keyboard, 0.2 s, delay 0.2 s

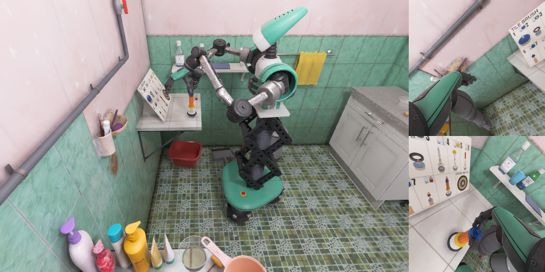R -92 650 1402, -4 100 -1, -29 0 96, 28, tips 15 24 124, 23 67 125, 6 68 125, -10 43 56, -22 42 51. L -128 463 1034, 0 100 0, 100 0 2, 96, tips 15 12 123, 21 -106 124, 4 -106 125, -13 -107 122, -28 -104 102. Base. Camera 1660, 0 59 81, 100 -1 0

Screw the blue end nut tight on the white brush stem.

R> s1 e8 x15 thumb 0 2 -1 index 0 -1 -1 middle 0 -1 -1
